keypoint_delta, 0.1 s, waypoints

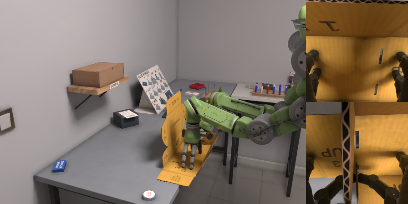R 213 643 1309, -40 90 16, -40 -2 -91, 126, tips 18 -80 144, 18 75 146, -18 6 138, -18 -7 138. L 170 650 1135, 1 100 0, -40 0 -91, 126, tips 18 74 146, 18 -74 146, -18 -74 146, -18 75 146. Base. Camera 1525, -1 31 95, 100 2 0

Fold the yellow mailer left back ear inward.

R495511500507499503506505503t501494497i500494503m500490496r500510496 L501515495508500502503499495t501495501i500505501m500505501r500493501 B500500500
